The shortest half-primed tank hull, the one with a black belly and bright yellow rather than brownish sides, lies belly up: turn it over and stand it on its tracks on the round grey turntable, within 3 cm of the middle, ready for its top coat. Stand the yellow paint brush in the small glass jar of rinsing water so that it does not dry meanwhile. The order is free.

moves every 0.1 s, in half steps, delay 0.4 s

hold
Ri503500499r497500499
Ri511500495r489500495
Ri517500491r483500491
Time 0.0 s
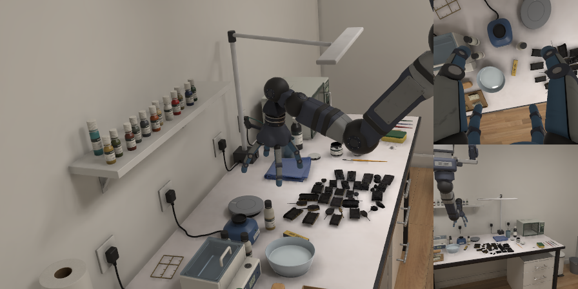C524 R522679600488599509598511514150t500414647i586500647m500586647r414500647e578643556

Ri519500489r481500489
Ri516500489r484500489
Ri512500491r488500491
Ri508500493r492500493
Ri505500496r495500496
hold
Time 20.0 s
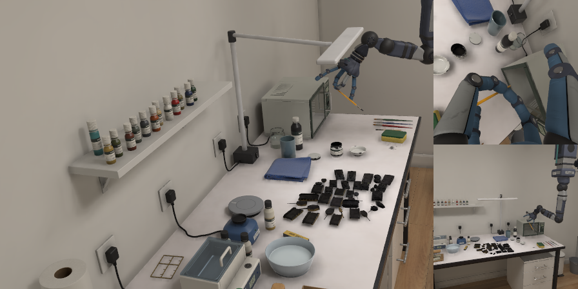C524 R606688795438579499498500600000t500493631i590500645m500504629r410500645e707662797

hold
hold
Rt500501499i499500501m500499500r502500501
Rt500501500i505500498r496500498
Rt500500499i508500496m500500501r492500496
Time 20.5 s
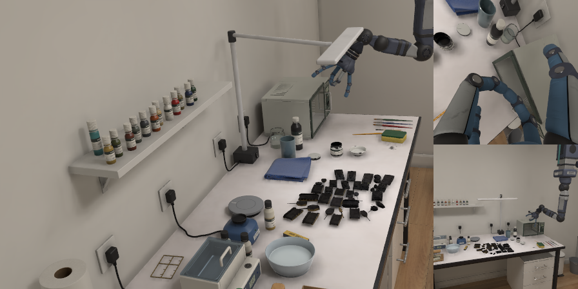C524 R605688806438579499498500600000t500493632i589500645m500505630r410500645e706662808

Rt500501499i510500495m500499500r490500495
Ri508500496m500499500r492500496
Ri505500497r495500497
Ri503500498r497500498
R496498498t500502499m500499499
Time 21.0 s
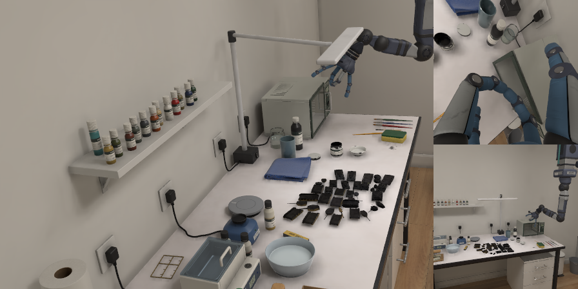C524 R605688806438579499498500600000t500492632i595500643m500505631r405500643e706662808

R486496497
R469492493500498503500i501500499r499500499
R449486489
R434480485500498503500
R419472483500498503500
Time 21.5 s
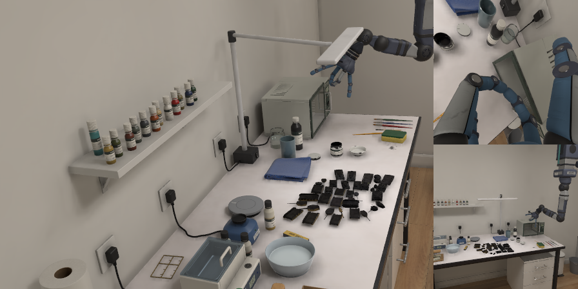C524 R604688806438579499498500600000t500492632i601500639m500505631r399500639e706662808

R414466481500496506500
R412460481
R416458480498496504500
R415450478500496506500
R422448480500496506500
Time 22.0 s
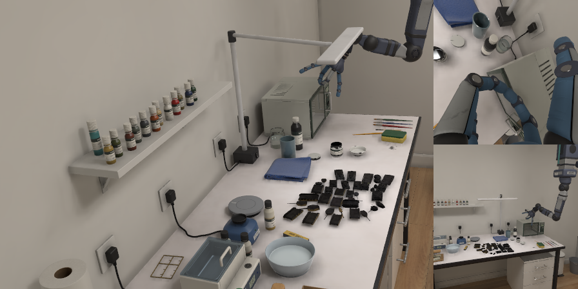C524 R587683802436577497496500600000t500493632i602500638m500506631r398500638e686659806

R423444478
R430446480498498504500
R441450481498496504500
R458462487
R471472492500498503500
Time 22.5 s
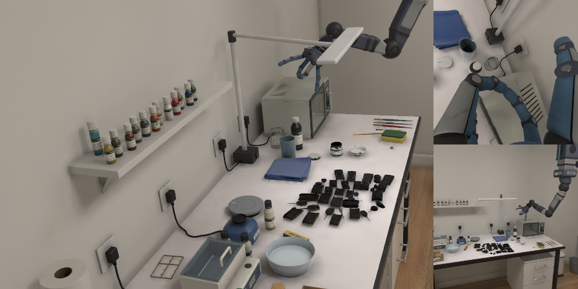C524 R566671797433574495493500600000t500493632i602500638m500506631r398500638e669653804

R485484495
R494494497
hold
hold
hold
